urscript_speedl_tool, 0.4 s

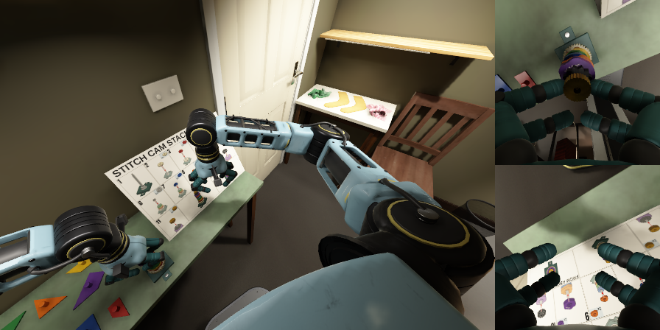R -103 439 314, 0 100 0, -92 0 -40, 40, tips 19 -28 112, 19 28 112, -19 28 112, -19 -28 112. L -274 502 104, 0 100 0, 90 0 43, 20, tips 19 18 109, 19 -18 110, -19 -11 105, -19 11 105. Base. Camera 613, 0 74 68, 100 0 0

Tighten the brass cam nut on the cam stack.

speedl(in_tool([0.000, 0.000, 0.000, 0.00, 0.00, 0.00]), a=5) # right
rq_move(164) # right
set_thumb([0.000, 0.000, 0.000]) # right
set_index([0.000, 0.000, 0.000]) # right
set_middle([0.000, 0.000, 0.000]) # right
set_ring([0.000, 0.000, 0.000]) # right
speedl(in_tool([0.015, -0.034, -0.002, 0.00, 0.00, 2.06]), a=5) # left
rq_move(244) # left
set_thumb([0.000, -0.003, -0.001]) # left
set_index([0.000, 0.002, -0.005]) # left
set_middle([0.000, 0.002, -0.003]) # left
set_ring([0.000, -0.002, -0.003]) # left
set_base([0.000, 0.000, 0.000])
